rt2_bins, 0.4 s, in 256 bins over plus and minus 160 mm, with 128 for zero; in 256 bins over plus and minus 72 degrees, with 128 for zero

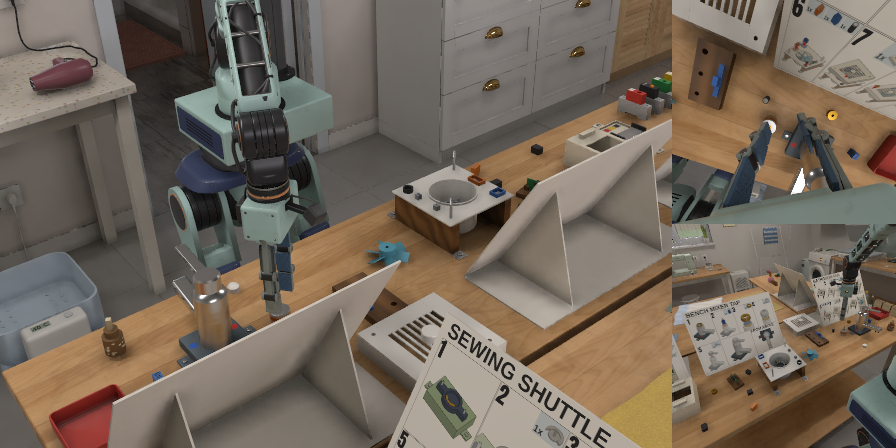R 518 -249 110, 0 0 -100, 62 -78 0, 48. Base. Camera 1465 -778 921, -70 48 -54, 59 81 -5

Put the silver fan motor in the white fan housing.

0 109 137 129 128 128 107 165 128 128 128
